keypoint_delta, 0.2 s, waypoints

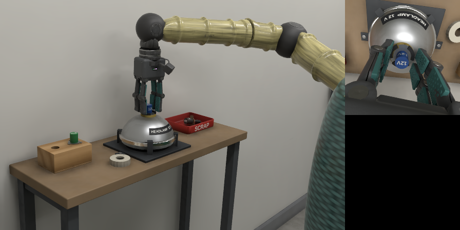R -57 333 1242, 0 100 1, -79 1 -61, 42. Camera 466, 1 28 96, 100 -5 0

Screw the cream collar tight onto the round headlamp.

R487460474515501493484501505
